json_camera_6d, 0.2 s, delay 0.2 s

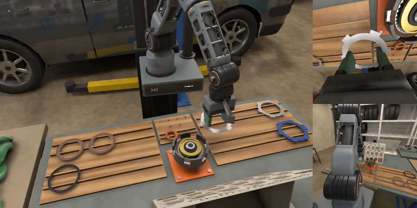R 218 55 773, 6 77 64, -96 21 -17, 56. Base. Camera 673, -5 -77 -64
{"arm": {"position": [0.218, 0.055, 0.773], "rotation": [0.261, 0.605, -0.752, -0.964, 0.209, -0.167], "gripper": 0.056}, "base": [0.000, 0.000, 0.000]}

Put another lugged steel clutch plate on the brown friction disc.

{"arm": {"position": [0.145, 0.100, 0.724], "rotation": [0.229, 0.612, -0.757, -0.972, 0.186, -0.143], "gripper": 0.059}, "base": [0.000, 0.000, 0.000]}
